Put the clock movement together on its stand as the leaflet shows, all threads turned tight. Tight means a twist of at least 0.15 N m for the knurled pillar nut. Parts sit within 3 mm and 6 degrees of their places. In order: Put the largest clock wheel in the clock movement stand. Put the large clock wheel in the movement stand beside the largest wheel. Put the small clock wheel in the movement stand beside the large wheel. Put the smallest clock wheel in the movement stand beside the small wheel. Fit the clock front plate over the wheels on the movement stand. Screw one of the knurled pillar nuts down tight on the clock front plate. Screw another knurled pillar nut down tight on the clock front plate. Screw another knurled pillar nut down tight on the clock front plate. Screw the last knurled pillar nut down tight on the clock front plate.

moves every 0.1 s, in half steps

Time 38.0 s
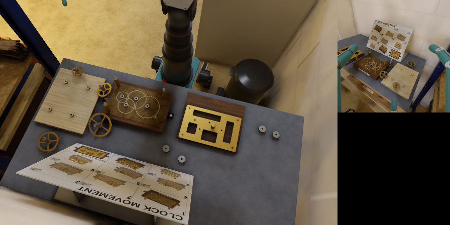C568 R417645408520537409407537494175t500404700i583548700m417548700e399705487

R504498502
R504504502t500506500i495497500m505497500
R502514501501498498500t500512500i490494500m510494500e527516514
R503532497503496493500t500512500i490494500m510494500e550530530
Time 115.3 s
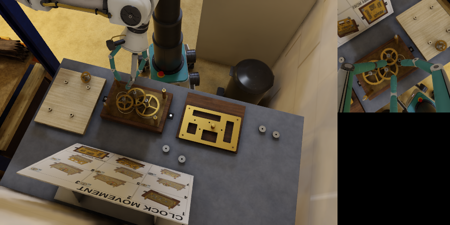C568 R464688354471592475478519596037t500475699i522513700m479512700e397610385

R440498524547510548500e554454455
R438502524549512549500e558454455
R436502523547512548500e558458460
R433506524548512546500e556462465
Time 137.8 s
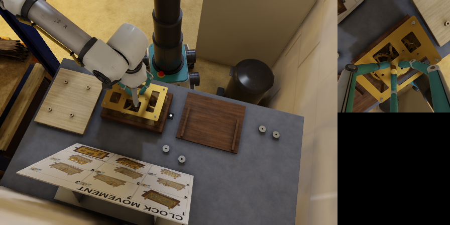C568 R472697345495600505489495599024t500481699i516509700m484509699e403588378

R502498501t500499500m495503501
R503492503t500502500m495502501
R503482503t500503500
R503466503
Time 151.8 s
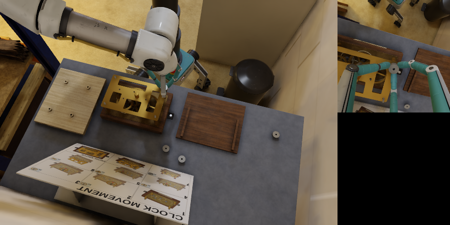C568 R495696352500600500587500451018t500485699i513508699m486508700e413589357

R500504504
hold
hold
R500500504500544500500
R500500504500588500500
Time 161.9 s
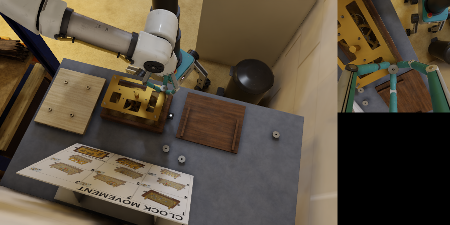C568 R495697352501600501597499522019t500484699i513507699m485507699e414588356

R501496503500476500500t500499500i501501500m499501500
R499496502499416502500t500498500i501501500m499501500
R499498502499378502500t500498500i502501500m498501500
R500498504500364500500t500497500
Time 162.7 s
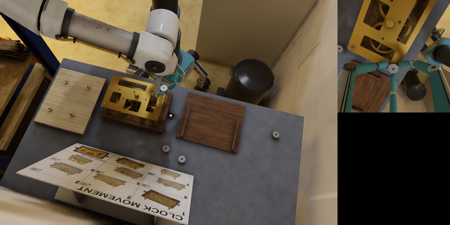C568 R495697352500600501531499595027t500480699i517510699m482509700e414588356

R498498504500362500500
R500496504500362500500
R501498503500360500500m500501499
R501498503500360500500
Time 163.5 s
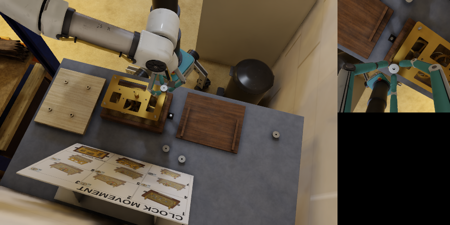C568 R495697352500600500401500514030t500478699i519510699m481511699e414588355

R498498504500362500500
R499498502500362500500
R499496502500360500500
R500498504500360500500
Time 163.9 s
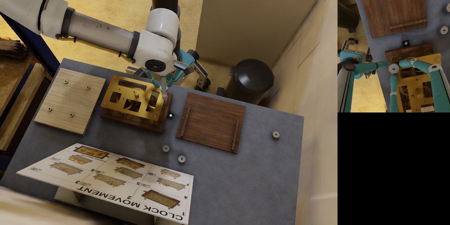C568 R495697352500600500422500437030t500478699i519510699m481511699e414588356

R500498504500360500500
R500498504500360500500
R501496503500360500500e497496503
R501496503500360500500
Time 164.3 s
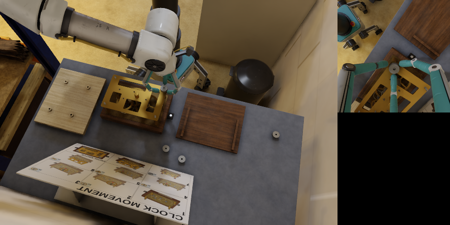C568 R495697352500600500484500401030t500478699i519510699m481511699e414588356

R501498503500360500500e497498503
R498498504500362500500t500501500i498499500m502499500
R498498504500362500500t500504500i496498500m504497500
R500498504500368500500m504497500
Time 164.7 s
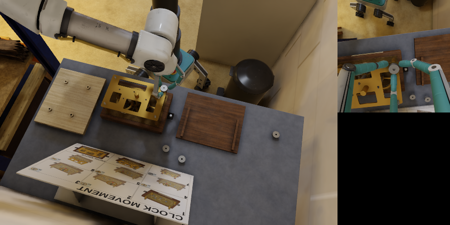C568 R495697352501600500569500427027t500480699i517510699m483510699e414588356

R501498503500406500500t500504500i496498500m504497500
R501498503500450500500t500504501i496498500m501500500
Ri496498500
Rt500501500i497498499m505499499
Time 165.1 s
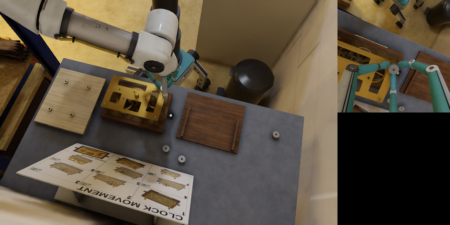C568 R495697352501600501592500461021t500484700i514509700m483508700e414588356

Rt500505497i492494496m512494496
R501498503498508499500t500507496i490493495m514492495
R501498503500544500500i490494496
R500498504500588500500m511494496
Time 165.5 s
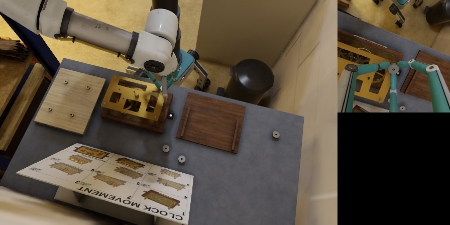C568 R495697352501600500589499455019t500484698i514507699m485507699e414588356

R500498504500622500500i489496497
R500498504500636500500m511493496
R500498504500638500500
R500498504500640500500
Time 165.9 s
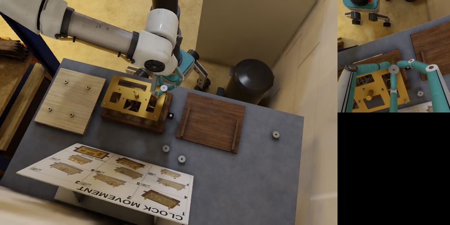C568 R495697352500600500545500411019t500484698i514507699m485508699e414588356

R498496504500640500500i488497496m510492496
R498496504500640500500
R498498504500638500500
R498498504500638500500i486497496m511492496
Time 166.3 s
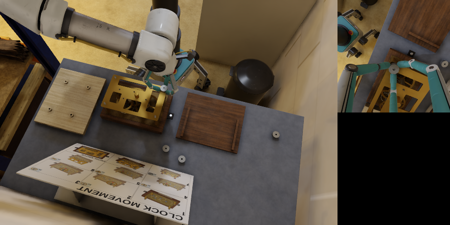C568 R495697352500600500456500410019t500484698i514507699m485507699e414588356

R498498504500638500500t500508498i484496495m512491495
R500496504500640500500t500509497i483495494m514490494
R500496504500640500500t500510497i482494494
R500496504500640500500i483493494m515492495
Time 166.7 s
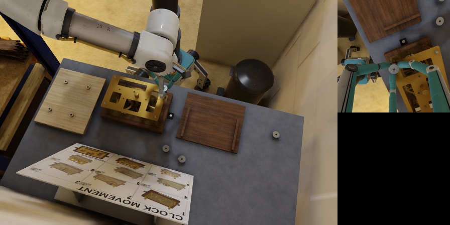C568 R495697352500600500404500471019t500484698i513508699m485506699e414588356

R500496504500638500500
R500498504500638500500m515493495
R500498504500638500500
R500496504500640500500
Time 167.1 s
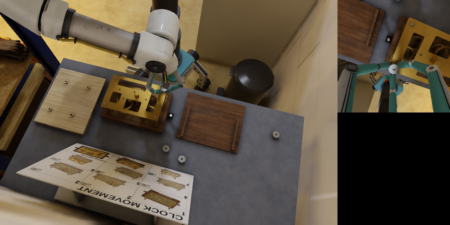C568 R495697352500600500413500550019t500484698i514508699m485506699e414588355

R500496504500640500500
R500496504500640500500
R500496504500640500500
R500496504500640500500
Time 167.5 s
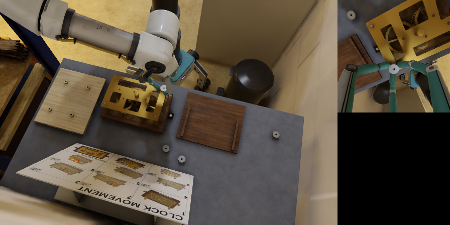C568 R495697352500600501478499597019t500484698i513508699m485506699e414588356

R500496504500638500500i484493494m516494494
R500496504500638500500
R500496504500638500500
R500496504500640500500
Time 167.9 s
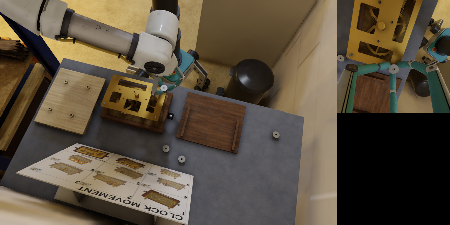C568 R495697352500600501556499583019t500484698i513508699m485507699e414588356

R500496504500640500500
R500496504500632500500t500508498i488495496m512494496
R500496504500596500500t500502500i496499499m504498499
R500496504500548500500t500499500i500501500m499499500
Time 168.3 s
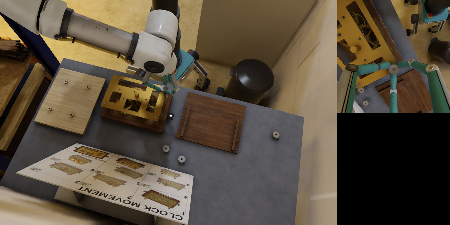C568 R495697352501600501598499522019t500484699i514507699m485508700e414587356

R500498504500478500500t500499500i501502500m499500500
R501498503500418500500t500498500i501502500m498500500
R501498503500380500500t500498500i502502500m498501500
R501498503500368500500t500498500
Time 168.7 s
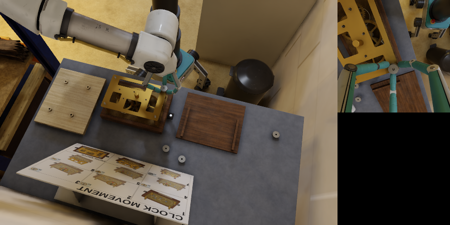C568 R495697352500600501586499551024t500481699i516509699m483508700e414587356

R500498504498366499500i503502500m498502500
R501498503498364499500t500499500
R501496503498364499500t500499501
R499496502499362502500t500498501m500501500
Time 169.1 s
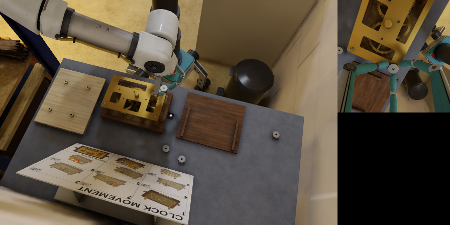C568 R495697352500600501524499597029t500480699i518511699m481510700e414588356

R498498504499364502500
R498498504500364500500
R500498504500364500500
R501496503500364500500
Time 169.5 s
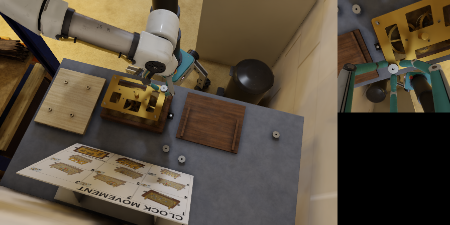C568 R495697352500600501456499590030t500478700i519511699m481510700e415588355

R501498503500364500500
R500498504500364500500
R498498504500362500500
R500498504500362500500
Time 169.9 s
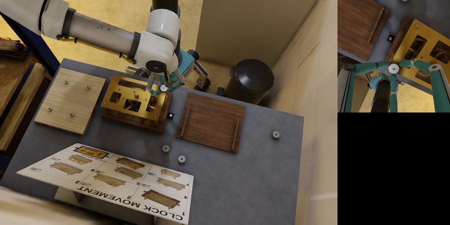C568 R495697352499600500405499530030t500478700i519511699m481510700e415588355

R501498503500364500500
R501498503500364500500
R500496504500364500500
R498496504500364500500
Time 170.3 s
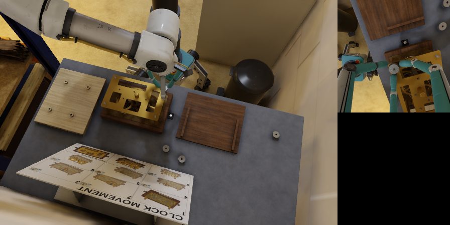C568 R495697352499600500417499444030t500478700i519511699m481510700e415588355

R498498504500364500500
R498498504500364500500
R501498503500364500500
R501496503500364500500t500503500i498499500m503498500
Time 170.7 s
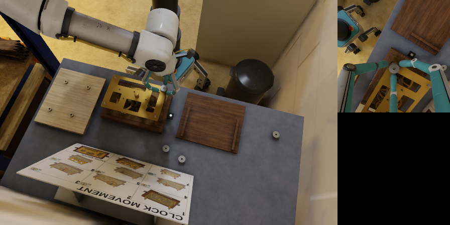C568 R495697352500600500483500401030t500478700i519511699m481510700e414587355

R501498503500364500500t500506500i496498500m505497500
R500498504500370500500m505497500
R500498504500408500500t500506500i496498500m505497500
R500498504500450500500t500501499i496497500m501500499
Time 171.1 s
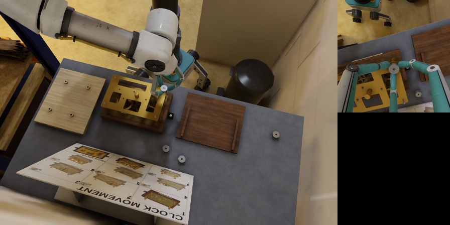C568 R495697352500600500554500416021t500484700i515509700m484508700e414587356

Rt500501500i500499500m503500499
Rt500506498i494496498m510497497
Rt500511497i490493496m515493495
R501496503500508500500
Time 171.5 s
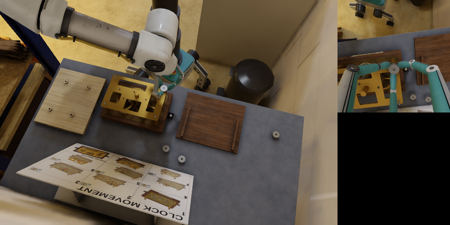C568 R495697352500600500560500420019t500485700i514509700m485507700e414587356

R501496503500546500500t500509497i490493496
R501496503500590500500
R501496503500624500500i489494496m512493496
R501496503500636500500
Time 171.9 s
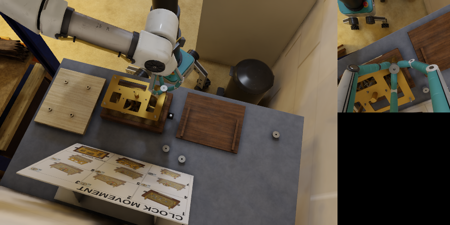C568 R495697352500600500533500405018t500485699i515507699m487508700e414587355

R501496503498638499500i488496496m511491496
R501498503498638499500
R501498503498640499500
R501496503500640500500
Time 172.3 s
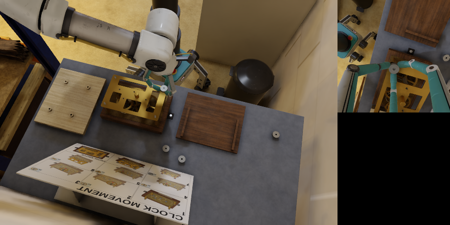C568 R495697352500600499454499411018t500485699i514508699m486507700e415587355

R500496504500640500500
R498496504500640500500
R498498504500640500500
R498496504500640500500
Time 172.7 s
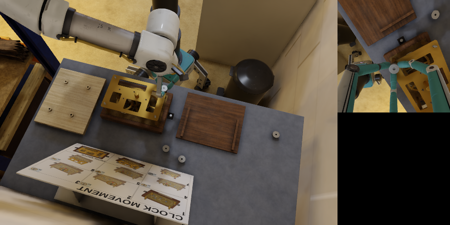C568 R495697352500600500401500484018t500485699i514508699m486507700e415588355

R498496504500640500500i488496496m510492496
R498496504500640500500
R498496504500640500500i485498495m509490495
R498496504500632500500t500512496i484498495m511488495
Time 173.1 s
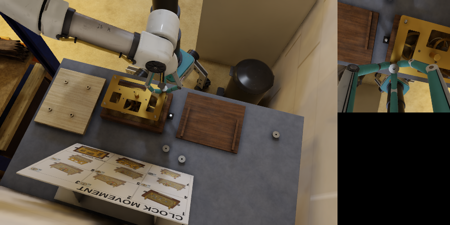C568 R495697352500600501421499561018t500484699i515506699m487508700e415587355

R498496504500594500500t500513496i482497494m512487494
R500496504500550500500i483495494m514489494
hold
hold
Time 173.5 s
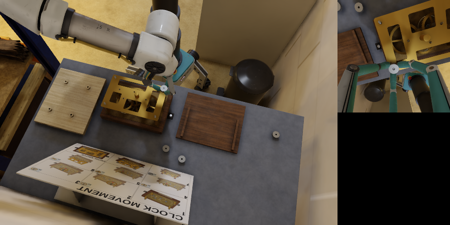C568 R495697352500600501452499588018t500485699i514508699m486507700e415587355

hold
Rt500516494i480493492m517486492
R500496504499502502500t500524490i470487486m527481486
R500496504499512502500t500525490i469486486m529480485
R500496504500524500500t500525490i469486486
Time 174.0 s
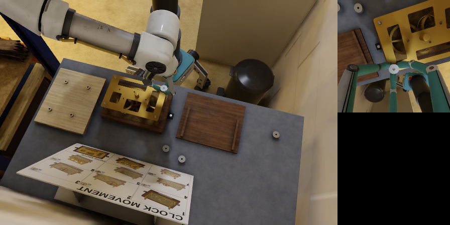C568 R495697352500600501453499588017t500485699i513508699m486506700e415588355

R500496504500532500500
R500496504500536500500
R500496504500536500500
R500496504500536500500
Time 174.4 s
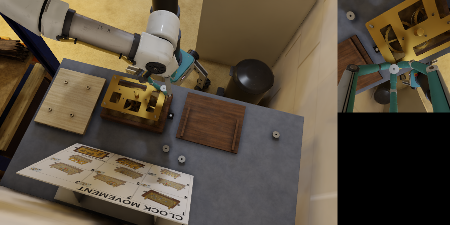C568 R495697352500600501472499596017t500486699i514507699m487507699e415588355

R500496504498536499500
R500496504498536499500i468487486m528478485
R500496504500536500500
R500496504500536500500
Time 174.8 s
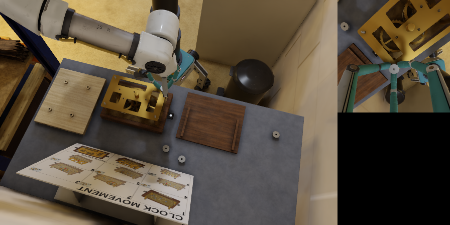C568 R495697352500600500492500600017t500486699i514507699m487507699e415587355

R500496504500536500500
R500496504500536500500i467488485m527477485
R500496504500536500500
R500496504500534500500
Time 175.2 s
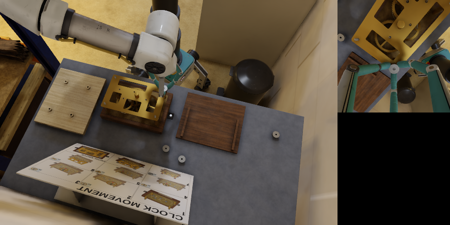C568 R495697352500600501513499599017t500486699i514507699m487508699e415587355

R500496504500524500500
Ri466489485m526475485
hold
hold
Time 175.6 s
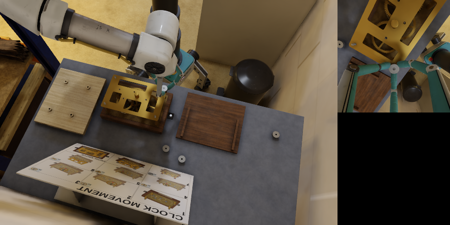C568 R495697352500600501523499597017t500486699i514506699m487508699e415587355

R500496504500514500500i465491485
R500496504500526500500
R500496504500536500500
R500496504499538502500m525474485
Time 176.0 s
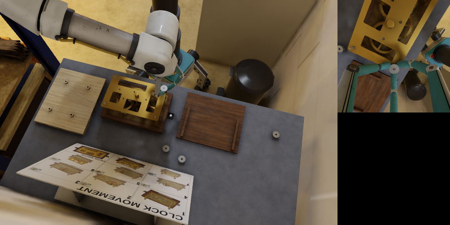C568 R495697352500600501534499594017t500486699i514506699m487508699e415587355

R500496504499538502500
R501496507500536500500m526490489
R512494507499526497500t501517494i469488486m523503492
R517494507
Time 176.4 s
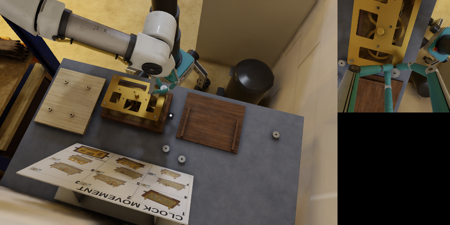C568 R493697351499600501552500585009t500492696i508508698m494487693e414587355

Rt500517493i473488487m523503492
hold
hold
Rt500508497i486494494m511500496
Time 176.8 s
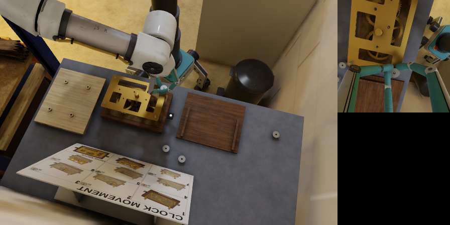C568 R493697351499600500554500584009t500493696i508507698m493487694e415587355

Rt500499500i500500501m501500500
Rt500499500i501501500m499501500
Rt500499500i501502500
Rt500501499m500504500
